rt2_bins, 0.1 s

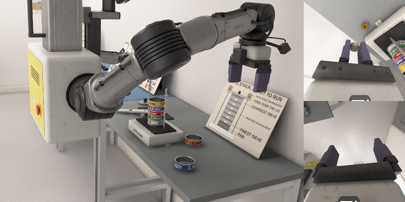R 386 -470 483, 0 0 -100, 0 -100 0, 94. L 450 513 172, 1 1 -100, 53 -84 0, 23. Base. Camera -289 -1220 721, 44 85 -30, 89 -44 5

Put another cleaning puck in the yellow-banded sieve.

0 128 128 128 128 128 128 0 128 112 137 129 129 120 210 128 128 128
